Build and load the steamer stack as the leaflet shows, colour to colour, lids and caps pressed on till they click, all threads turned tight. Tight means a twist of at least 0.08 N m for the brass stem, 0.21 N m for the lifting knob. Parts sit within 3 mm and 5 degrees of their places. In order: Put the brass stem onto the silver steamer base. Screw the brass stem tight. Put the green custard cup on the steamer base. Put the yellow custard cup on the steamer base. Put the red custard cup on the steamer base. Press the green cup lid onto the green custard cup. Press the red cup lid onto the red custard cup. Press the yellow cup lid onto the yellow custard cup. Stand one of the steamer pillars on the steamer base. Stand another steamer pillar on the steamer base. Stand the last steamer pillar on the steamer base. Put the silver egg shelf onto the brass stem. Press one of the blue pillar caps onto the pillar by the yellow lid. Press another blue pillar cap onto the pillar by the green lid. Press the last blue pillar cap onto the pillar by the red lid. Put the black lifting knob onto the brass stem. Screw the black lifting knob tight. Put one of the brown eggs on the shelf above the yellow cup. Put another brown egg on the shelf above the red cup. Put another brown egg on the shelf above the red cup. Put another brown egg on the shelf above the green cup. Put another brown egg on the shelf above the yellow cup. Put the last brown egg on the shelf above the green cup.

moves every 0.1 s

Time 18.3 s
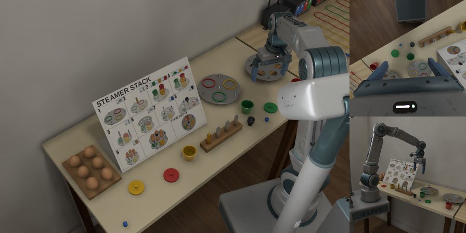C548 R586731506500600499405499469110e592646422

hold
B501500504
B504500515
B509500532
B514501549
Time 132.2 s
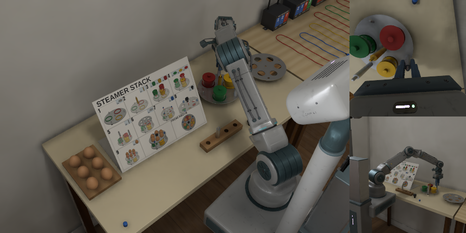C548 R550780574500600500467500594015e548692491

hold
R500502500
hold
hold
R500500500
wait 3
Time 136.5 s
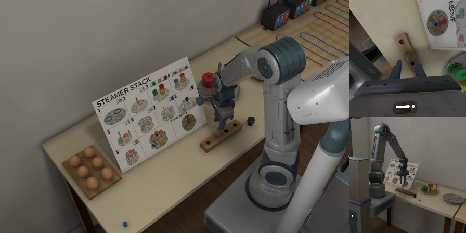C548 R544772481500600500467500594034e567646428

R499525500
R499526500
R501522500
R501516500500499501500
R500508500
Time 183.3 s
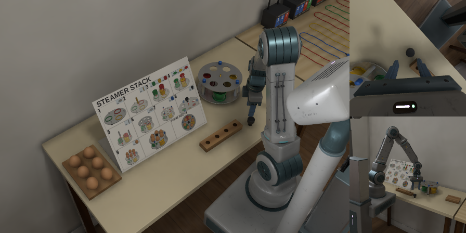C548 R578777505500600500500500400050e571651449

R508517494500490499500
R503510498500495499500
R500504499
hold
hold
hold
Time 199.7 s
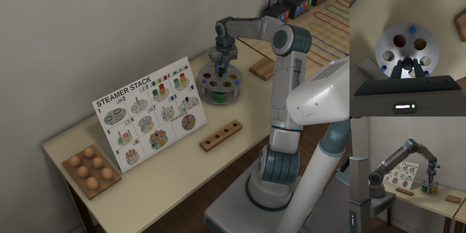C548 R549768553500600500599500511030e591673485

R501502501501561500500
R501502501500562500500
R501502501501562500500
R500502501501563500500
R500502501501563500500
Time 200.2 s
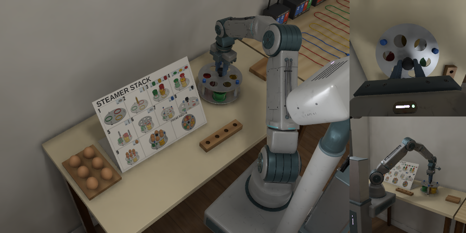C548 R549768553500600500559500419030e582670482

R501502501501563500500
R501502501501562500500
R501502501501563500500
R501502501502563500500
R501502501502563500500
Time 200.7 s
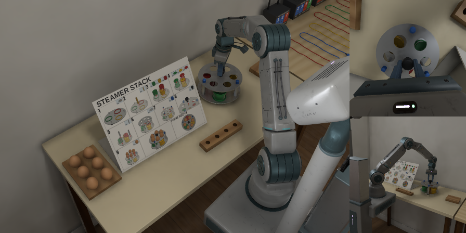C548 R549768554500600499457499410030e573669480

R501502501502562500500
R501502501501562499500
R501502501501563499500
R501502501501563499500
R501502501501563499500
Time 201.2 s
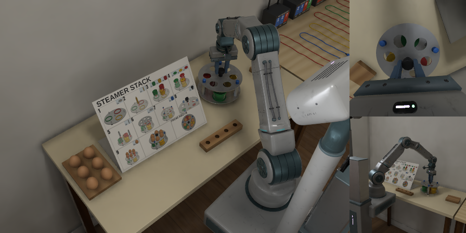C548 R549768554499600500400499494030e565669478

R500501501501563499500
R500501501501563500500
R500501501501562500500
R500501501501562500500
R500501501501562500500
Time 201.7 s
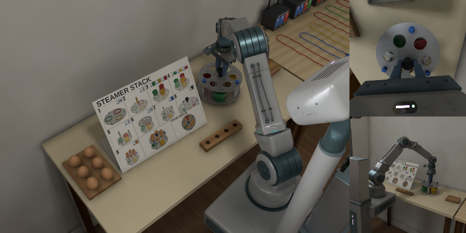C548 R550768554500600500446500584030e556670476

R500501501501563500500e485504498
R500501501501562500500
R500501501501562500500
R500501501501562500500
R499500501502562500500
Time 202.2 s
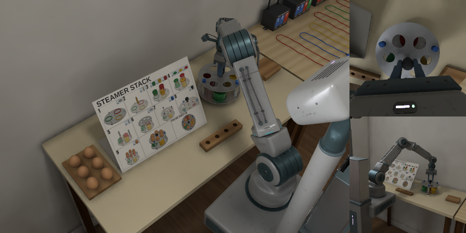C548 R550769554500600499548501588030e548673475

R499499501502560500500
R499498501502551500500
R499498501501538500500
R500497501501521500500
hold
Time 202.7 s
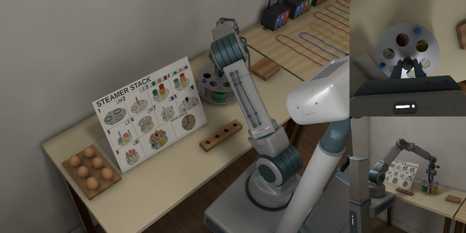C548 R550769554500600499595501530030e542675473

hold
hold
R500500500500500500500
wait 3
R500500500500500500512
hold
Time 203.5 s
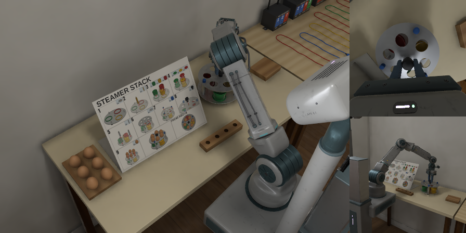C548 R550769554500600499596501529041e542676473

hold
hold
R500500499501495500500
R500499499501484499500
R500498500500469499500
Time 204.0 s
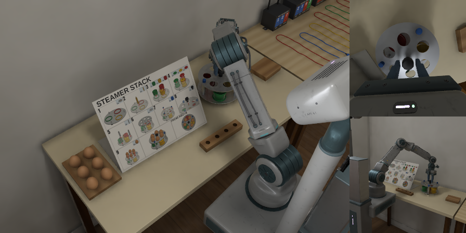C548 R550768553500600500591500542042e542675473

R500498501500452499500
R500499501499441500500
R500500499499436500500
R500500500499435500500
R501500500500435500500
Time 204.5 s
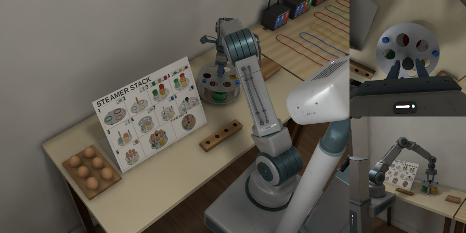C548 R549768553500600500510500599042e550671474

R501500500500435500500
R500500500500435499500
R500501500499435499500
R500500501499435499500
R501500501499435500500
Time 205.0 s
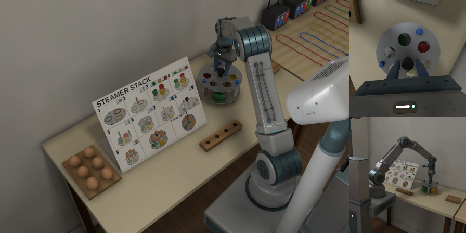C548 R550768554500600500415500552042e559669476

R500500500499435500500
R500501500499436500500
R500500500499436499500
R500500500500435499500
R500500500500435500500
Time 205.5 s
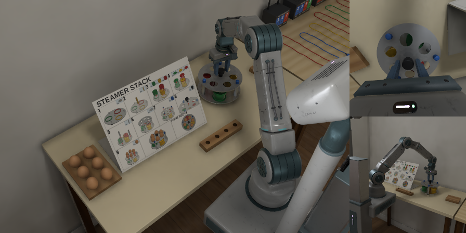C548 R549768554500600500416501446042e568668478

R500501500499435500500
R501501500499435499500
R500501500499435499500
R500500500499435500500
R500500500499436500500
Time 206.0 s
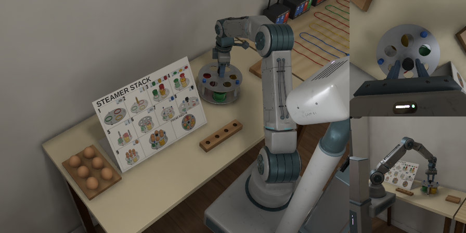C548 R549768554500600500512500401042e577669481

R500500500500436500500
R500501499500435500500
R500501500499435500500
R500501500499435499500e521508507
R500500501500435499500
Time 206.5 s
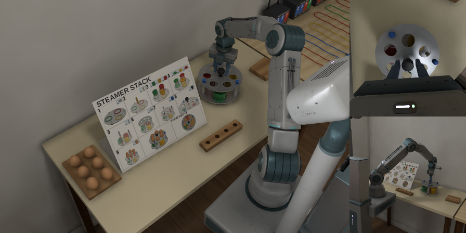C548 R549769554501600500595500468042e586672483

R500500500500440500500
R500500500499452500500
R500500500499467500500
R500500500500483500500
R500500499500494500500
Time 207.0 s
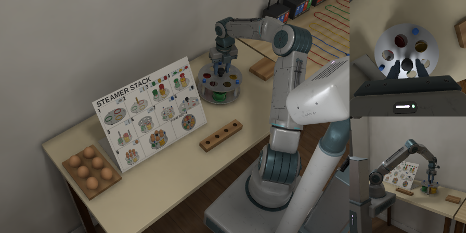C548 R550768554500600500596500529042e592674485

hold
hold
R500500500500501500460
R500500500500500500460
R500500500500500500460
